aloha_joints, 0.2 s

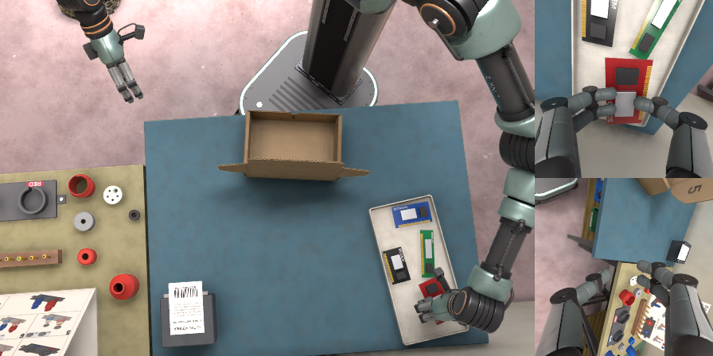R joints 2 22 113 54 -89 -51, 471 -193 1034, 26 55 -79, 33 72 61, 36, tips 0 -27 146, 12 26 146, -12 25 146. L joints -3 57 67 61 -75 -45, 375 635 919, 2 0 -100, -90 43 -1, 20, tips 0 21 130, 12 -17 131, -12 -17 130. Torso joints 871. Base. Camera 555 279 2161, -11 -10 -99, -65 76 0
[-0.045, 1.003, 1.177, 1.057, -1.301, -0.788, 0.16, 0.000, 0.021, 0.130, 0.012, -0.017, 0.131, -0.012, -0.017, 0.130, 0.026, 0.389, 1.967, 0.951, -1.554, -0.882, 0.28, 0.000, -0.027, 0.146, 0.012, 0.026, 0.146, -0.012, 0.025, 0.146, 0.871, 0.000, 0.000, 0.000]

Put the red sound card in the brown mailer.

[-0.194, 1.091, 1.323, 1.155, -1.251, -0.679, 0.04, 0.000, 0.015, 0.126, 0.012, -0.012, 0.128, -0.012, -0.013, 0.129, 0.029, 0.386, 1.963, 0.948, -1.555, -0.883, 0.28, 0.000, -0.028, 0.145, 0.012, 0.025, 0.146, -0.012, 0.026, 0.146, 0.871, 0.000, 0.000, 0.000]
